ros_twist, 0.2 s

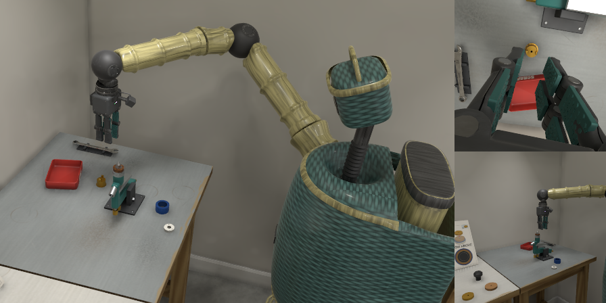R 771 -132 199, 0 -1 -100, 13 99 -1, 26. Camera 244 1119 1033, 10 -84 -54, -97 -20 13

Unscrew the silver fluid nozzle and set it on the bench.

twist: {linear: {x: -0.065, y: 0.091, z: 0.062}, angular: {x: 0.00, y: -0.01, z: -1.81}}
gripper: {position: 0.026}
